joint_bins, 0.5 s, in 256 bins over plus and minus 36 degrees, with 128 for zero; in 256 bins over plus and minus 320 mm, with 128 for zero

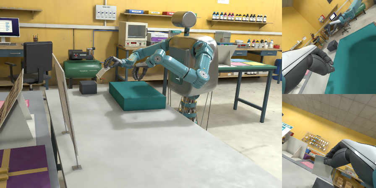R joints 70 41 -81 101 -38 -43 118, 655 -100 196, 76 40 -51, 56 -1 83, 0, tips 15 41 124, 22 51 126, 5 55 125. L joints 50 48 -22 101 -95 73 154, 539 238 184, 15 -21 -97, -55 79 -26, 4, tips 15 -37 125, 21 -56 125, 4 -57 125. Torso joints 281. Base. Camera 1167 1865 568, -36 -89 -27, -93 36 5

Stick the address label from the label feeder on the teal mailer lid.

119 107 119 169 132 71 93 1 128 128 128 128 128 128 128 128 128 129 128 128 128 128 128 128 12 128 128 128 128 128 128 128 128 128 128 128 128 128
